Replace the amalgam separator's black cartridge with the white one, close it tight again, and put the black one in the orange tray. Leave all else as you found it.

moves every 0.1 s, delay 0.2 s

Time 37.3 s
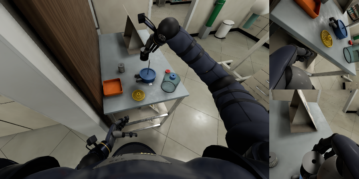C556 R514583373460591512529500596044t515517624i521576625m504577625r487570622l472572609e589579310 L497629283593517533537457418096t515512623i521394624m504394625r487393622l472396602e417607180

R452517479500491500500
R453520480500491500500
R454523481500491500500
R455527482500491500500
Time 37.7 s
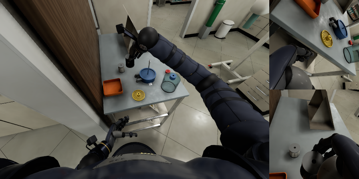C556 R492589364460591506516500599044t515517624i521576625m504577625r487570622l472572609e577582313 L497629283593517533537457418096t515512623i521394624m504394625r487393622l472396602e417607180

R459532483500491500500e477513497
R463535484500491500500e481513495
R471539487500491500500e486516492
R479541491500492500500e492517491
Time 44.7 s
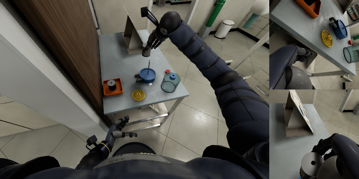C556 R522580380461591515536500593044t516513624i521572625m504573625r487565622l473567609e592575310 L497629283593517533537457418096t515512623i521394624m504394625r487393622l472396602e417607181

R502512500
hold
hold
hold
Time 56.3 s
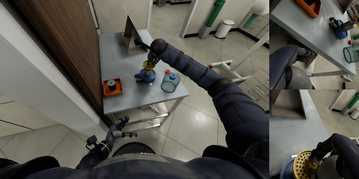C556 R525607378483598512537495593013t515531624i521559625m504560626r487553622l472556609e591582308 L497629283593517533537457418096t515512623i521394624m504394625r487393622l472396602e417607180

R499508500
hold
hold
hold
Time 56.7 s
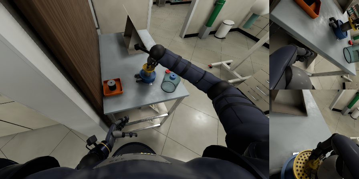C556 R525613379483598512537495593013t515531624i521559625m505560625r487553622l472556609e591585306 L497629283593517533537457418096t515512623i521394624m504394625r487393622l472396602e417607180

R501500500500499500500t500505499i500497499m500497499
R501499500t499500500i500499500m500499500
R500493500t500499500i500502500m500502500r500502500l500502500
R500485500t500498500i500503500m500503500r500503500l500503500
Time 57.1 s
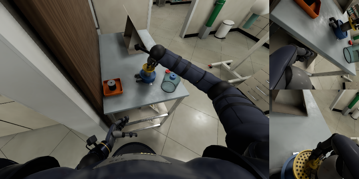C556 R526613379483598512537495593014t515531624i521559625m504560625r487553622l472556609e591585306 L497629283593517533537457418096t515512623i521394624m504394625r487393622l472396602e417607180

R500473500t500497500i500504500m500504500r500505500l500505500
R500464500t500493500i500509500m500508500r500508500l499510500
R501461498t500485500i500517500m500516500r500519500l500518501e499480509
R506463496500502500500t500479500i500522500m500522500r500525501l500526500
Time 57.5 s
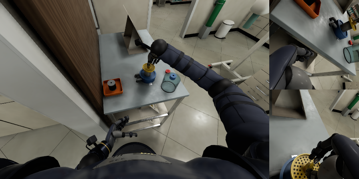C556 R526605379483598512537495593021t515527624i521563625m504564625r487557621l472560609e591583307 L497629283593517533537457418096t515512623i521394624m504394625r487393622l472396602e417607180

R519470488500504501500t500475500i500526500m500526500r500530501l501528497
R532480479500506503500t500481500i500520500m500519500l500519496
R542491474500508503500m500512500r500516499l501509497
R546500471499508503500l500505498
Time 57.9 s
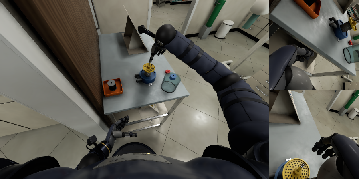C556 R529592376483598513539495592065t515507625i521586626m504586626r487583623l472587610e594576309 L497629283593517533537457418096t515512623i521394624m504394625r487393622l472396602e418607180

R546508470499508503500t500499500e542502466
R545515471500508503500
R540523475500508503500
R532529479499507503500
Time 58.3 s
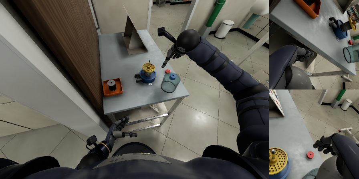C556 R550592363479597515551497586087t515496624i521598626m504598626r487599622l472598606e609577298 L497629283593517533537457418096t515512623i521394624m504394625r487393622l472396602e417607180

R520527487499506502500
R509521494499504501500
R502512499
hold
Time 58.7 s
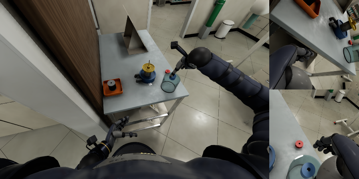C556 R561603356477596517559500580087t515495625i521598626m504598626r487599622l472599605e621579283 L497629283593517533537457418096t515512623i521394624m504394625r487393622l472396602e417607181

hold
hold
R500505500t500508500i500492500m500492500r500492500l501493503
R500511500t500511500i500489500m500489500r500489500l501490504
R500517499t500511500i500489500m500489500r500489500l501489503
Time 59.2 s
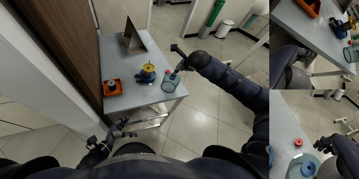C556 R562605356477596517560500580087t515496625i521598626m504598626r487599622l472598605e622580282 L497629283593517533537457418096t515512623i521394624m504394625r487393622l472396602e417607180

R500519499t500510500i500489500m500488500r500488500l500488501
R500516500t500510500i500489500m500488500r500488500l500489500
R500511500t500510500i500489500m500488500r500488500l500489500
R500505500t500509500i500488500m500487500r500488500l500488500
